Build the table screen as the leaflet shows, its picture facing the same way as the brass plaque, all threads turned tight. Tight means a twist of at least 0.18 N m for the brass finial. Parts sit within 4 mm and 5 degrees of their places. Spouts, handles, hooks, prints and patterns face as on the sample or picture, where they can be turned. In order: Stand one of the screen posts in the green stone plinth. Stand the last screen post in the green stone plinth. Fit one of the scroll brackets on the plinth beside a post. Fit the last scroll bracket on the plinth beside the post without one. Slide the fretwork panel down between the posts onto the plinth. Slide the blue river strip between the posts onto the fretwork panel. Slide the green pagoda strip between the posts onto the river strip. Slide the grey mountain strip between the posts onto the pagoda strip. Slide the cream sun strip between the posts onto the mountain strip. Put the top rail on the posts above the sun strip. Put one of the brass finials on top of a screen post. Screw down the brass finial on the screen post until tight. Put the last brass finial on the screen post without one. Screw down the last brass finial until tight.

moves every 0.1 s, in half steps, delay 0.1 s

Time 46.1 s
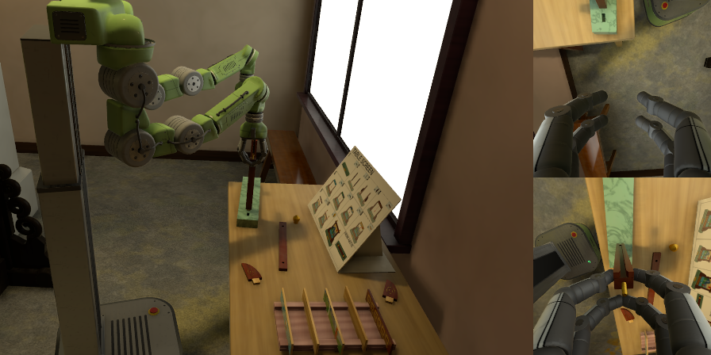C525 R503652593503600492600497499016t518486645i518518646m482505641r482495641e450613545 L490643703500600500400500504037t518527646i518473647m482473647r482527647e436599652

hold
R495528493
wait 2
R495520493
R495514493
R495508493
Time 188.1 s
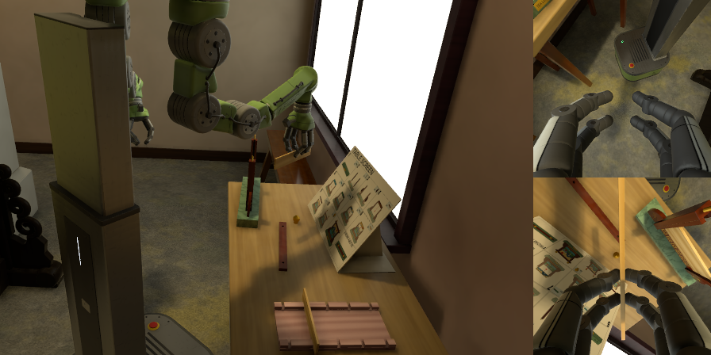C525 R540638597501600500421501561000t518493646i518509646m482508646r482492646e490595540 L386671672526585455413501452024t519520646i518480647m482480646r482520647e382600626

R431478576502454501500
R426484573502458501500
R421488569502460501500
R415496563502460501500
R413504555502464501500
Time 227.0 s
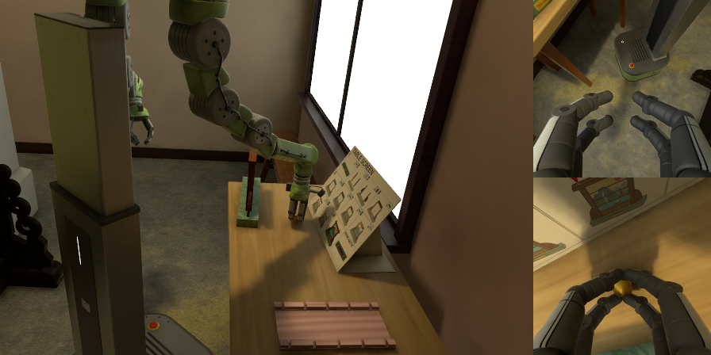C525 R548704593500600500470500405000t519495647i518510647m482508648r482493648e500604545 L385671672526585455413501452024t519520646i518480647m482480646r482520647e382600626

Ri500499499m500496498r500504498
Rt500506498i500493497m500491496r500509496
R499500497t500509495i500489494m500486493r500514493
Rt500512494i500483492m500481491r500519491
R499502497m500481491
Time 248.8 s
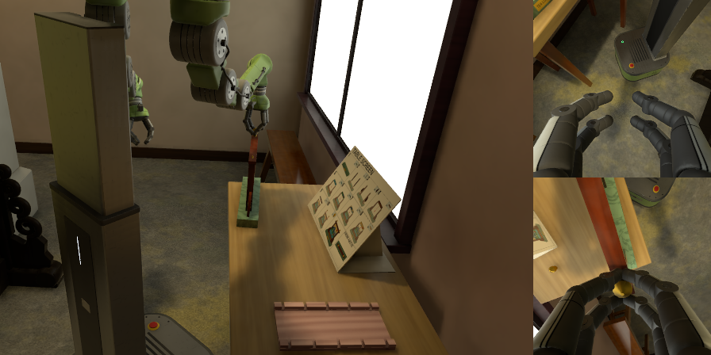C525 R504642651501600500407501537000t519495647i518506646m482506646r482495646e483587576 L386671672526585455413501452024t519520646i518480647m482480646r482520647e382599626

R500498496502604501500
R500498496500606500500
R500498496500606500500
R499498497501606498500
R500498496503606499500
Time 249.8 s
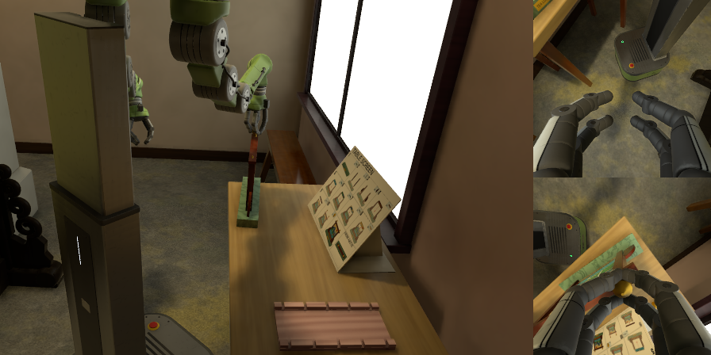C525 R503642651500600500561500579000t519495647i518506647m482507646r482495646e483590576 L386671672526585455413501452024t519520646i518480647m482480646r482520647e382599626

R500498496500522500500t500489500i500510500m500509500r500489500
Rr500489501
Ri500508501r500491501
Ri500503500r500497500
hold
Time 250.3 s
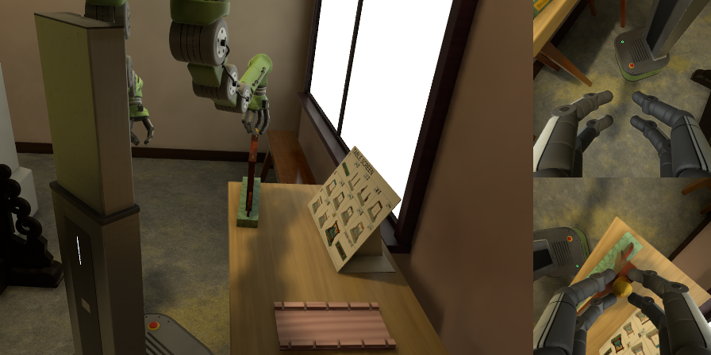C525 R503642651500600500572500569016t519484647i518516647m482515646r482484647e483590576 L385671672526585455413501452024t519520646i518480647m482480646r482520647e382599626

R500498496500496500500r500501500
R500498496500478500500
R500498496500456500500
R499498497500428500500
R499498497500406500500
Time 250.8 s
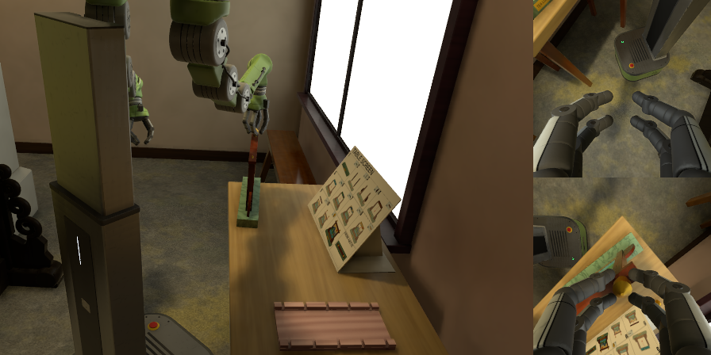C525 R503642651500600499555500583016t519484647i518516646m482516646r482484646e483590576 L386671672526585455413501452024t519520646i518480647m482480646r482520647e382599626

R500498496500396500500
R500498496500394500500
R502498496500394500500
R500498496500394500500
R500498496500394500500
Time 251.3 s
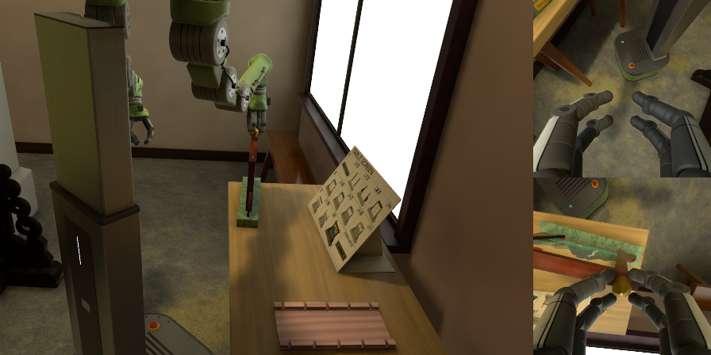C525 R504642651501600500465500594017t519484647i518516646m482516646r482484646e483589576 L385671672526585455413501452024t519520646i518480647m482480646r482520647e382599626

R499498497500394500500
R502498496500394500500
R500498496500394500500
R500498496498394499500
R499498497498394499500
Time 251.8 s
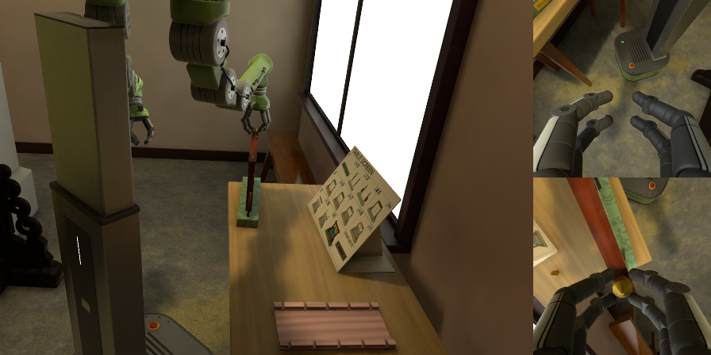C525 R504642651500600500403500525017t519484647i518516646m482516646r482484646e483588576 L385671672526585455413501452024t519520646i518480647m482480646r482520647e382599626

R499498497500394500500
R500498496500394500500
R500496496500394500500
R500498496500394500500
R500498496500396500500
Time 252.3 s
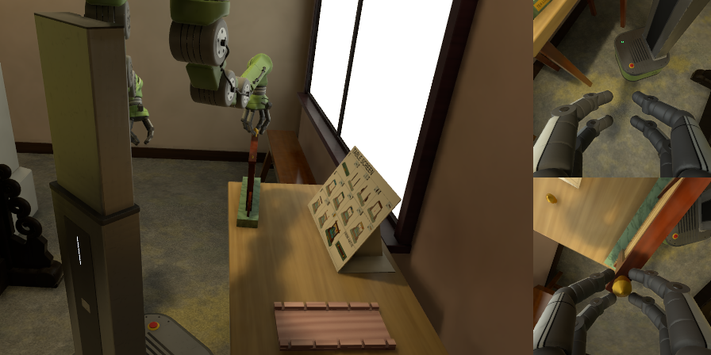C525 R503642651500600500424500435017t519484647i518516646m482516646r482484646e483586576 L385671672526585455413501452024t519520646i518480647m482480646r482520647e382599626

R500498496500394500500
R499498497500394500500e501478503
R499498497500394500500
R500498496500394500500
R502498496500394500500
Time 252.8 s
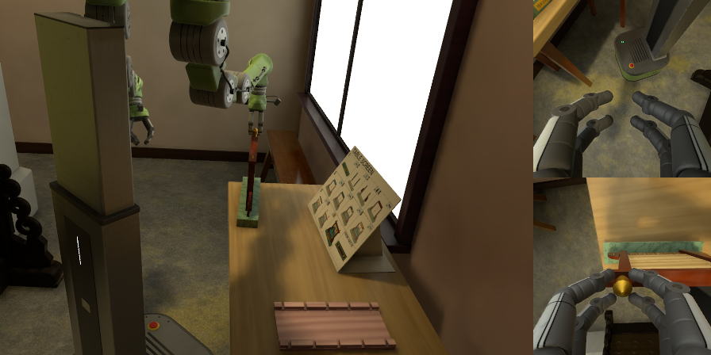C525 R503642651500600500509500400017t519484647i518516646m482516646r482484646e483582576 L385671672526585455413501452024t519520646i518480647m482480646r482520647e382599626

R502498496500394500500
R500498496500398500500t500503500i500498500m500498500r500502500
R498498495500416500500t500505500i500496500m500496500r500505500
R499498497500440500500t500505500
R499498497500466500500t500505500i500496500m500496500r500505500
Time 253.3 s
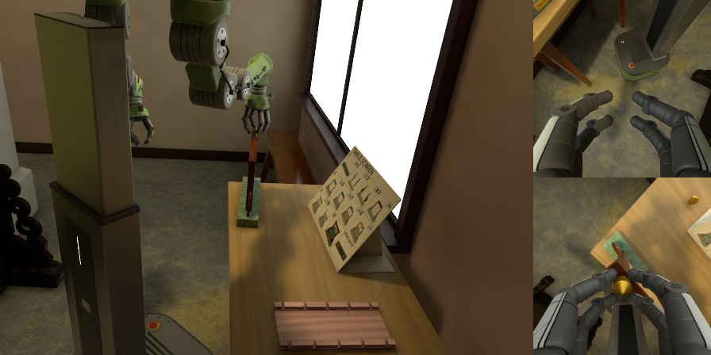C525 R504642651500600500581500442011t519487647i518514646m482514646r482487647e483579576 L386671672526585455413501452024t519520646i518480647m482480646r482520647e382599626

Rt500505500i500496500m500496500r500505500
R500498496t500505500i500496500m500496500r500505500
Rt500505500i500496500m500496500r500505500
Ri500495500m500495500r500505500
Ri500495500m500495500r500501500
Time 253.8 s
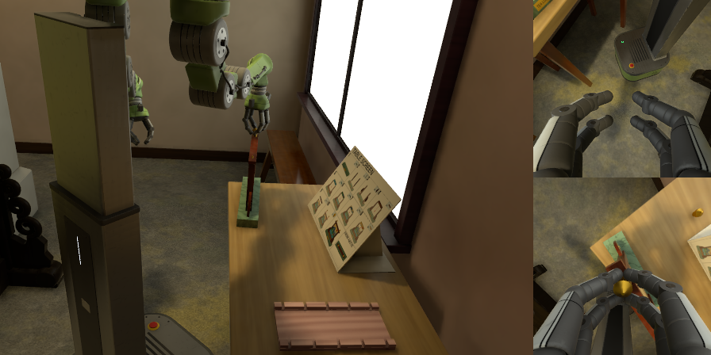C525 R503642651500600500587500450000t519494647i518509647m482509647r482493647e483578576 L385671672526585455413501452024t519520646i518480647m482480646r482520647e382599626

R500498496500512500500t500503499i500497499m500497499r500504499
R500500496500532500500t500508496i500490495m500490495r500511495
R502500496501558498500t500512494i500485492m500484492r500517492
R502498496503584499500t500513493i500483491m500482491r500518490
R499498497502600501500i500484492r500517491
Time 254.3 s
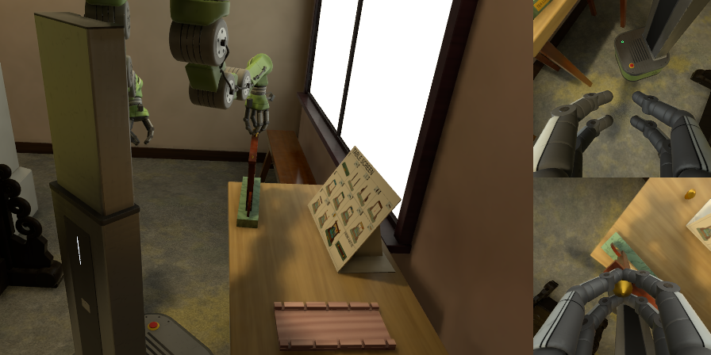C525 R504642651501600500568499426000t519495647i518507646m482507646r482495646e483579576 L385671672526585455413501452024t519520646i518480647m482480646r482520647e382599626

R499498497502604501500
R500498496500606500500
R500498496500606500500
R500498496500606500500
R499498497500604500500
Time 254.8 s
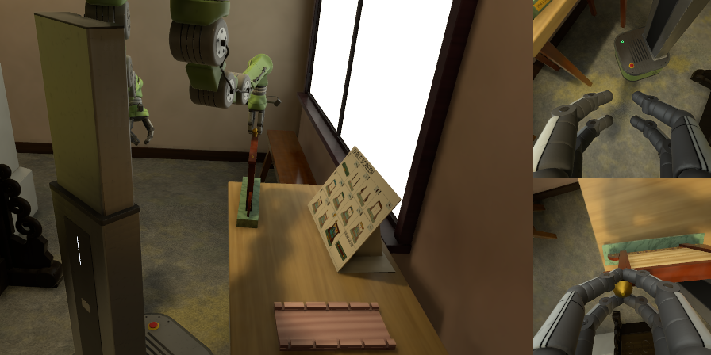C525 R504642651500600500480500402000t519496646i518507646m482507646r482496646e483583576 L385671672526585455413501452024t519520646i518480647m482480646r482520647e382599626

R499498497500604500500
R500498496500606500500
R500498496503606499500
R500498496503606499500
R499498497500606500500
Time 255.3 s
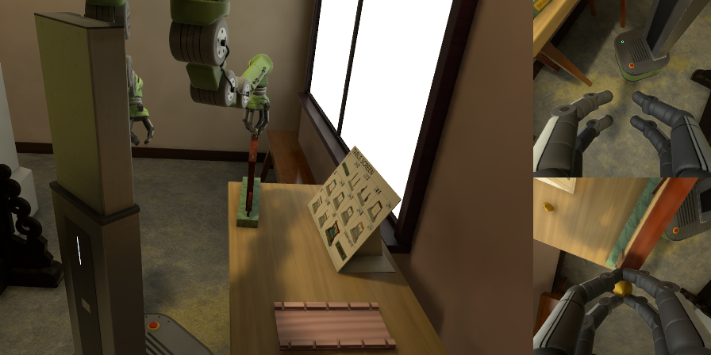C525 R504642651501600500409501460000t519496646i518507646m482507646r482496646e483586576 L386671672526585455413501452024t519520646i518480647m482480646r482520647e382599626

R499498497499606502500
R500498496500606500500
R500498496501606498500
R499498497502604501500
R499498497502604501500
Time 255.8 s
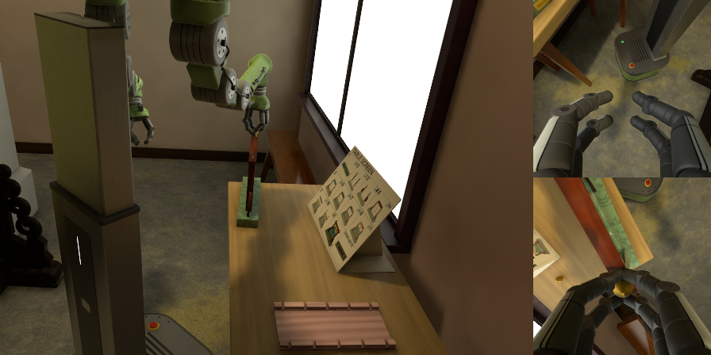C525 R504642651501600500414501551000t519496646i518507646m482507646r482496646e483587576 L386671672526585455413501452024t519520646i518480647m482480646r482520647e382599626

R500498496502606501500
R500498496500606500500
R500498496500606500500
R500498496500606500500
R500498496503606499500
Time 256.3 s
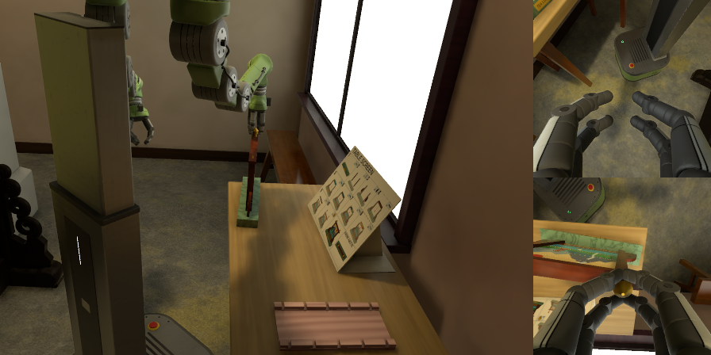C525 R504642651500600500492500600000t519496646i518507646m482507646r482496646e483589576 L386671672526585455413501452024t519520646i518480647m482480646r482520647e382599626

R500498496503604499500
R499498497500592500500t500510495i500486493m500486493r500514493
R499498497500574500500t500501498i500495497m500495497r500504497
R502498496500548500500t500492500i500506500m500505500r500493500
R500498496502522501500t499489500i500509500m500509500r500489500
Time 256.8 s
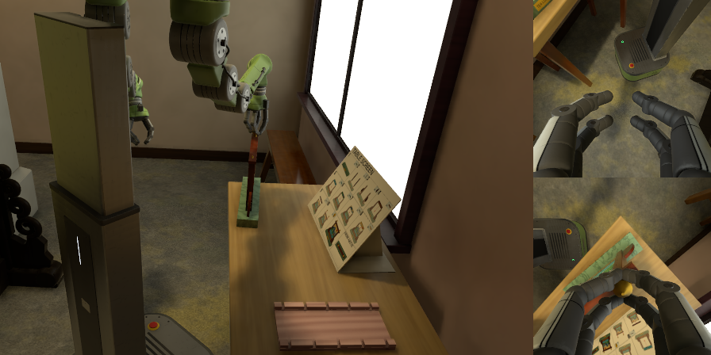C525 R503642651501600500566500575000t519494646i518506646m482507646r482495646e483590576 L385671672526585455413501452024t519520646i518480647m482480646r482520647e382599626

Ri500510502r500489501
Ri500509502m500507501
Ri500504500r500497500
Ri500501500m500501500
Ri500499500
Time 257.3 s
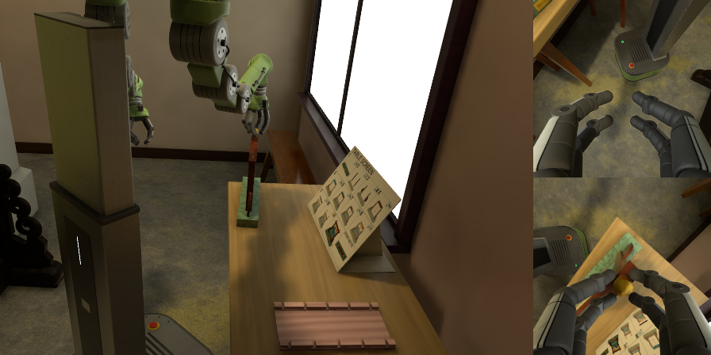C525 R503642651500600500570500571017t518484646i518517647m482517647r482484647e483590576 L385671672526585455413501452024t519520646i518480647m482480646r482520647e382599626

R500498496500496500500
R500498496500478500500
R500498496500454500500
R500498496500424500500
R499498497500400500500
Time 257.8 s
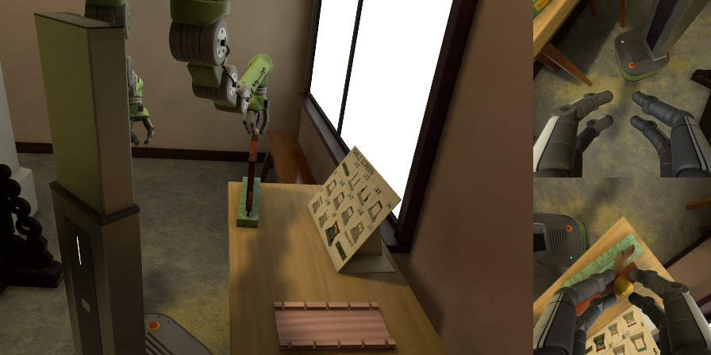C525 R504642651500600500552500585016t518484646i518516647m482516646r482484646e483590576 L385671672526585455413501452024t519520646i518480647m482480646r482520647e382599626

R501498498500390500500
R502498496498388499500
R500498496500388500500
R498498495500388500500
R500498496500388500500
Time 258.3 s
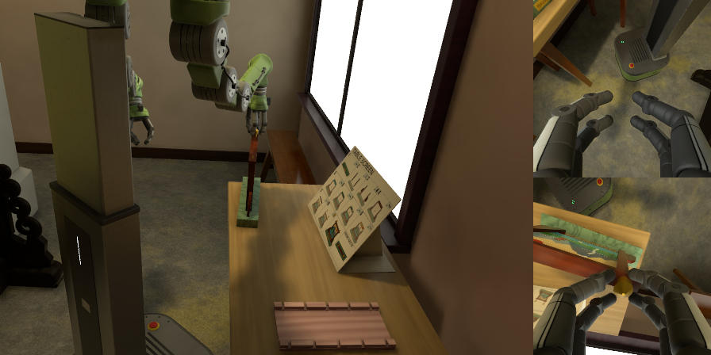C525 R503642651500600500457500590016t518484646i518516647m482516646r482484646e483589576 L385671672526585455413501452024t519520646i518480647m482480646r482520647e382599626

R501498498500388500500
R499498497500388500500
R500498496500388500500
R500498496500388500500
R500498496500388500500
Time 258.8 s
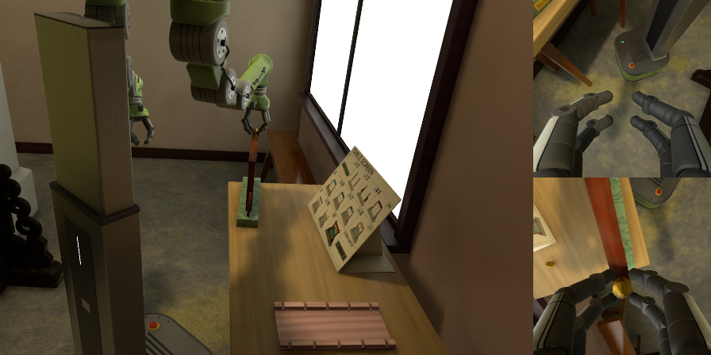C525 R504642651500600500401500511016t518484646i518516647m482516646r482484646e483587576 L385671672526585455413501452024t519520646i518480647m482480646r482520647e382599626

R499498497501388498500
R499498497500388500500
R500498496498388499500
R502498496500388500500
R500500496500388500500
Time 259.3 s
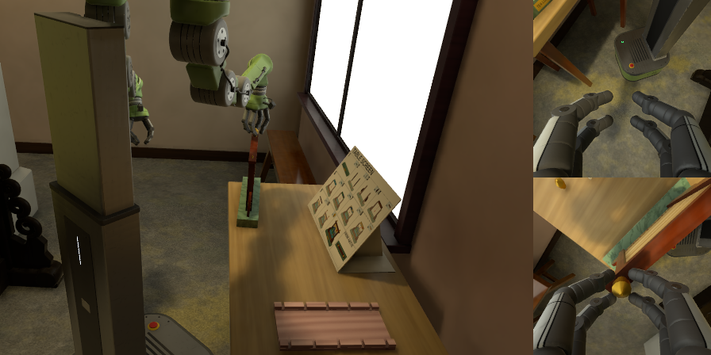C525 R504642651501600500438500421016t518484646i518516647m482516646r482484646e483585576 L385671672526585455413501452024t519520646i518480647m482480646r482520647e382599626

R500498496500388500500
R500498496500388500500
R499498497500388500500
R499498497500388500500e501478503
R500498496500392500500t500502500i500497500m500497500r500502500
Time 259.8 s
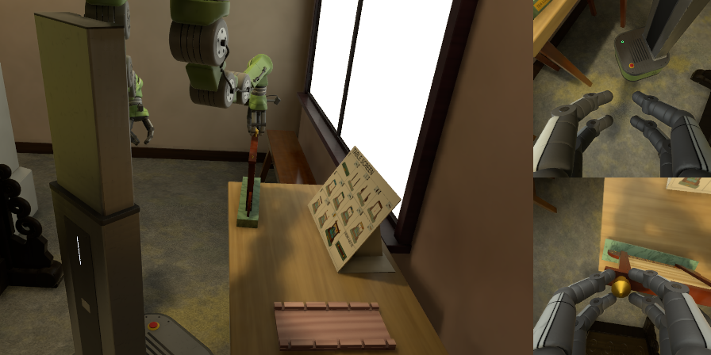C525 R504642651500600500534500406016t518484646i518516647m482516646r482484646e483582576 L385671672526585455413501452024t519520646i518480647m482480646r482520647e382599626

R500498496500412500500t500504500i500494500m500495500r500504500
R500498496500436500500t500504500
R500498496500464500500t500504500i500494500m500495500r500504500
Rt500504500i500494500m500495500r500504500
Rt500504500i500494500m500495500r500504500
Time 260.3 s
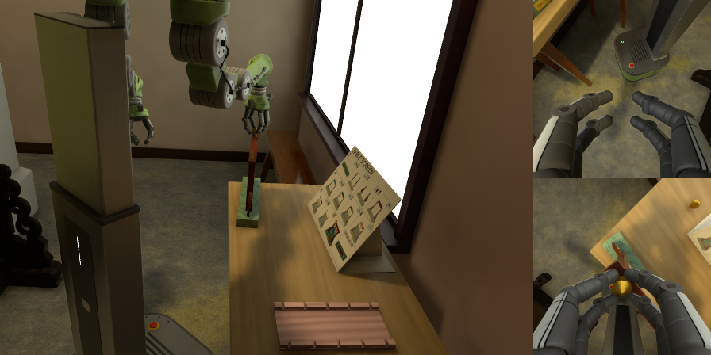C525 R504642651501600500581499442005t518489646i518510647m482511647r482488646e483579576 L385671672526585455413501452024t519520646i518480647m482480646r482520647e382599626

Rt500504500m500495500r500504500
Rt500505500m500495500r500505500
R499498497500504500500r500505500
R499498497500520500500t500503499i500494498m500495498r500504499
R500500496502542501500t500508496i500487494m500487494r500511495
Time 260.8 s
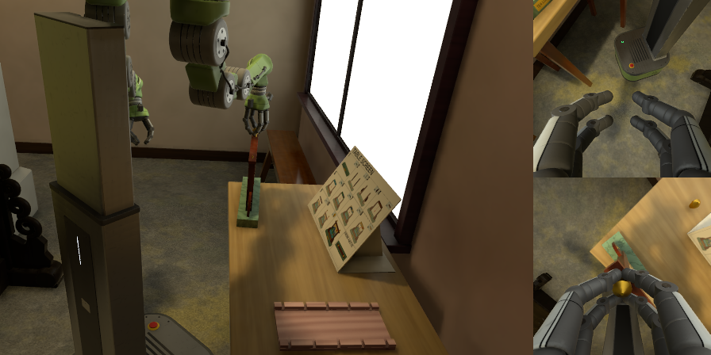C525 R504642651501600500580499440000t518493647i518507648m482508648r482492647e483579576 L385671672526585455413501452024t519520646i518480647m482480646r482520647e382599626

R500500496502572501500t500511494i500482491m500482491r500516492
R500500496500594500500r500515493
R499498497500602500500t500511495m500483492r500515493
R499498497501604498500t500512495i500482491m500482491r500516492
R500498496501606498500
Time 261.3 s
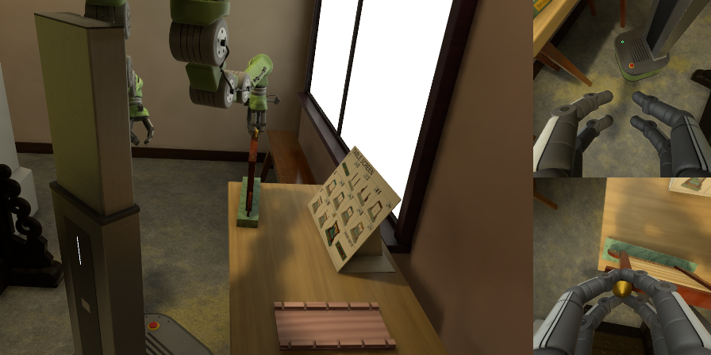C525 R504642651500600500519500402000t518494646i518505647m482506647r482494646e483581576 L386671672526585455413501452024t519520646i518480647m482480646r482520647e382599626

R500498496502606501500t500512494
R501498498502604501500
R501498498500604500500
R500498496500606500500
R500498496500606500500
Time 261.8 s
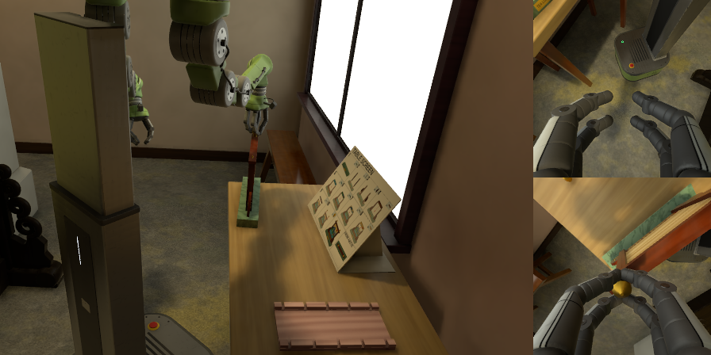C525 R504642651501600500431500428000t518494647i518505647m482505647r482494646e483584576 L386671672526585455413501452024t519520646i518480647m482480646r482520647e382599626

R500498496502604501500
R499498497502604501500
R500498496500606500500
R500498496500606500500
R499498497500604500500
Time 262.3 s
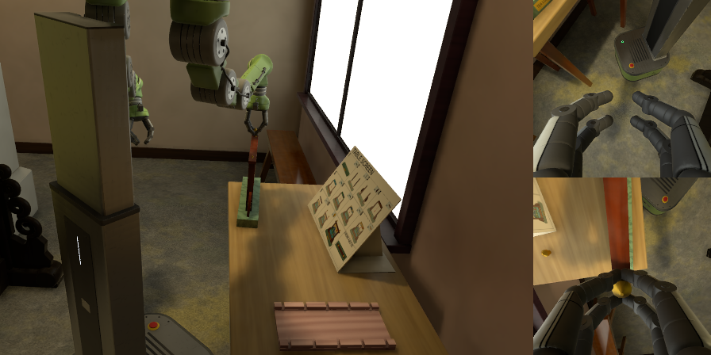C525 R504642651500600500401500515000t518494647i518505647m482505647r482494646e483587576 L385671672526585455413501452024t519520646i518480647m482480646r482520647e382599626

R499498497500604500500
R500498496500606500500
R500498496503606499500
R502498496503604499500
R500498496500604500500
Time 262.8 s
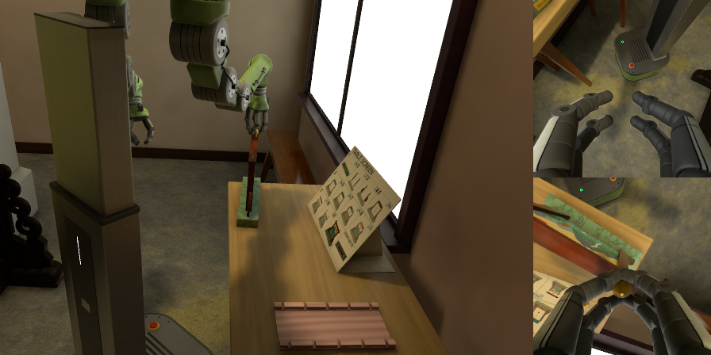C525 R504642651501600500454500589000t518494647i518505647m482505647r482494646e483589576 L385671672526585455413501452024t519520646i518480647m482480646r482520647e382599626

R500498496500606500500
R499498497502606501500
R499498497502606501500
R502498496500602500500i500483491
R500498496500584500500t500507496i500489494m500489494r500510495
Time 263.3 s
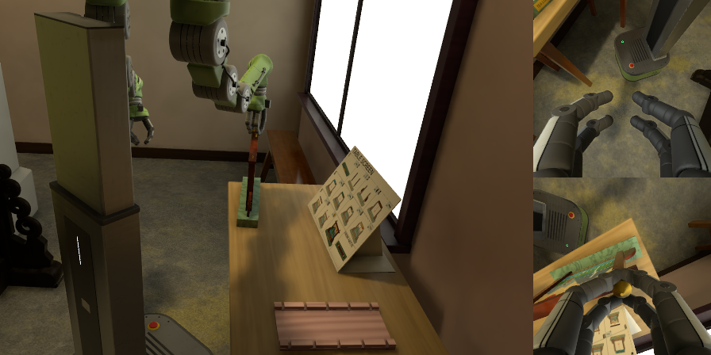C525 R504642651500600500546500589000t518494647i518505647m482505647r482494646e483590576 L386671672526585455413501452024t519520646i518480647m482480646r482520647e382599626

R500498496501560498500t500497499i500502498m500501498r500499499
R500498496501532498500t500491500i500510500m500509500r500491500
R499498497500512500500i500511500m500510500r500490500
Rt500493501i500511501m500509501r500490501
Rm500505500
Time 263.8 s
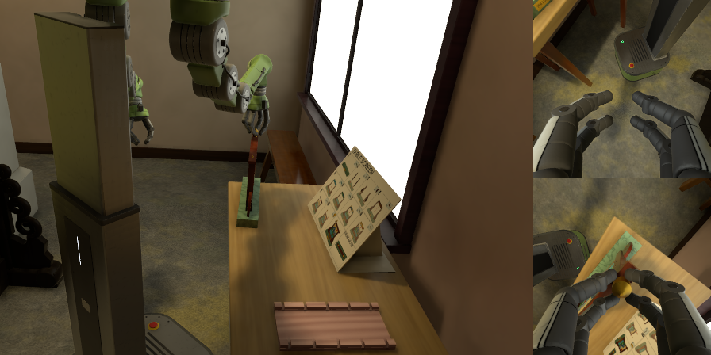C525 R504642651501600500575500566011t518486646i518513646m482513646r482487646e483590576 L385671672526585455413501452024t519520646i518480647m482480646r482520647e382599626

R500498496t500498500m500503500
Rt500498500i500502500m500502500r500498500
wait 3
R500498496500478500500t500497500i500503500m500503500r500498500
R500498496500452500500t500493500i500507500m500507500r500493500
R500498496500424500500i500506500
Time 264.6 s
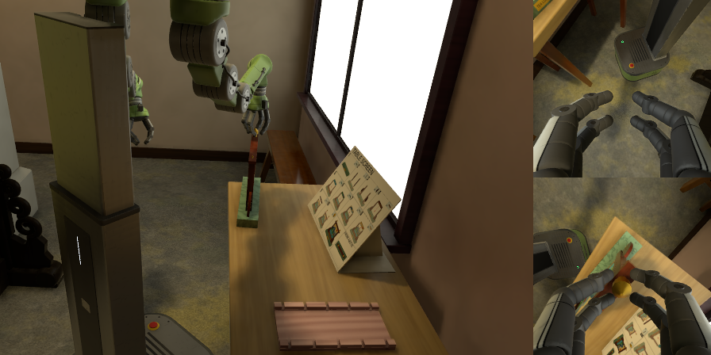C525 R504642651501600500571500570021t518482647i518519647m482518647r482482646e483590577 L385671672526585455413501452024t519520646i518480647m482480646r482520647e382599626

R499498497500404500500
R500498496500392500500r500498500
R500498496500390500500
R500498496500390500500
R500498496500390500500
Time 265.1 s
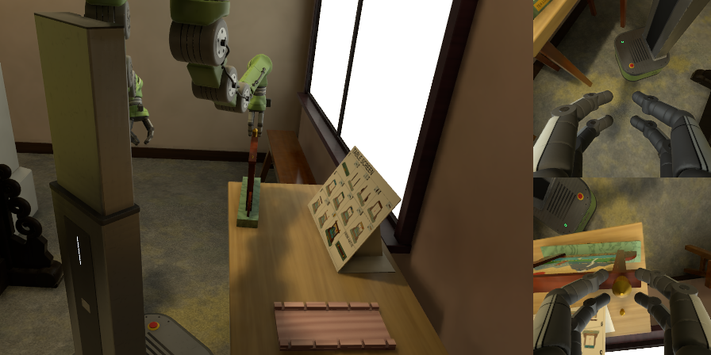C525 R504642651501600500495500600033t518475647i518524647m482524647r482475646e483589576 L385671672526585455413501452024t519520646i518480647m482480646r482520647e382599626

R500500496500390500500
R500498496498390499500
R499498497498392499500
R499498497500392500500
R500498496500390500500
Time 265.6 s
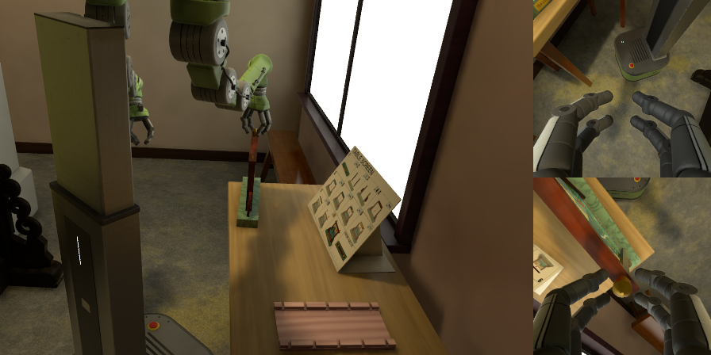C525 R504642651501600500414501551033t518475647i518524647m482525647r482475646e483588576 L386671672526585455413501452024t519520646i518480647m482480646r482520647e382599626

R500498496500390500500
R500498496500390500500
R500498496500390500500
R500498496498390499500
R499498497498392499500
